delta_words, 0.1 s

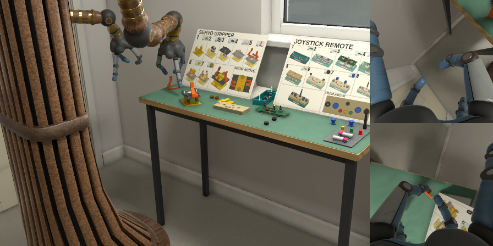R -103 538 2051, -13 93 35, 94 0 35, 25, tips 0 -22 179, 146 0 157, 0 23 179, -146 0 158. L -301 516 2181, 30 88 35, 76 0 -65, 49, tips 0 35 164, 146 0 158, 0 -34 164, -144 0 159. Base. Camera 629, -2 37 93, 100 6 0

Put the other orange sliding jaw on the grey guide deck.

R down 10 near 1 tipaway 0 close 1t500500500i501500500m500500500r501500500 L open 1t500499500i500500500m500500500r498500498 B500500500
